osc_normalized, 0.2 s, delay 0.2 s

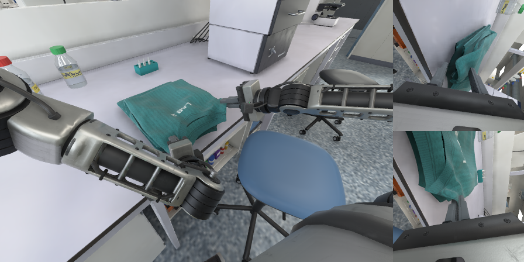R 478 -301 90, 81 36 -45, 41 20 89, 4. L 397 -92 42, 89 -3 -46, 46 1 89, 50. Base. Head -24 45. Camera 114 -33 391, 65 -29 -70, -41 -91 0

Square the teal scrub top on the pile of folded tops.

[0.000, 0.000, 0.000, 0.000, 0.000, 0.000, 1.00, 0.035, 0.003, 0.004, 0.000, 0.000, 0.000, 0.10, 0.000, 0.000, 0.000, 0.000, 0.000]
